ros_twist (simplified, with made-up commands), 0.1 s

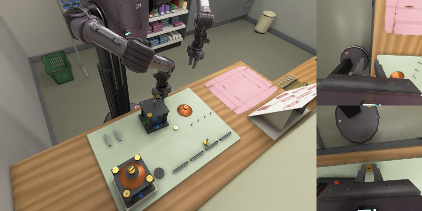R 331 12 26, -1 0 -100, 32 95 0, 22. L 356 297 161, 0 0 -100, 94 -34 0, 29. Base. Camera 712 -543 818, -36 51 -78, 77 64 6

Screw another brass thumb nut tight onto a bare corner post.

right_twist: {linear: {x: 0.000, y: -0.009, z: 0.117}, angular: {x: -0.02, y: 0.02, z: 0.09}}
right_gripper: {position: 0.017}
left_twist: {linear: {x: 0.000, y: 0.000, z: 0.000}, angular: {x: 0.00, y: 0.00, z: 0.00}}
left_gripper: {position: 0.029}
cmd_vel: {linear: {x: 0.000, y: 0.000}, angular: {z: 0.00}}
